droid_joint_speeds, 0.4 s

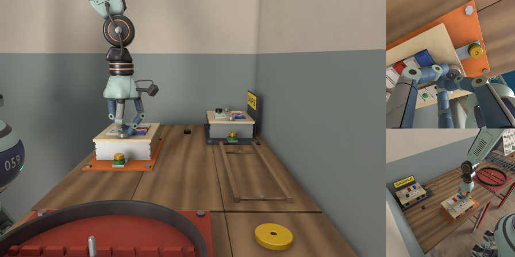R joints -5 20 131 -1 22 155, 348 32 76, 0 0 -100, -86 -52 0, 14, tips 0 -12 144, -15 6 129, -10 -12 137. Torso joints 288. Base. Camera 464 -719 271, 8 97 -24, 100 -8 0

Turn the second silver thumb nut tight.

[0.00, 0.01, -0.01, 0.00, 0.01, 0.22, 0.92, -0.001, -0.070, 0.045, 0.067, 0.034, 0.047, -0.077, 0.057, 0.073, 0.000, 0.000, 0.000, 0.000]
